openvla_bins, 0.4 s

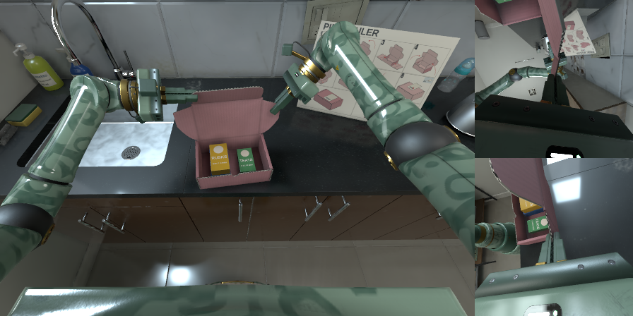R 108 -144 576, -60 58 55, -12 -74 66, 2. L -111 -154 488, 96 -7 25, -12 -98 18, 2. Base. Head 0 54. Camera 1405, 0 -58 -81

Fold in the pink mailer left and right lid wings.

128 128 128 128 128 128 8 130 145 131 230 118 135 8 128 128 128 128 128
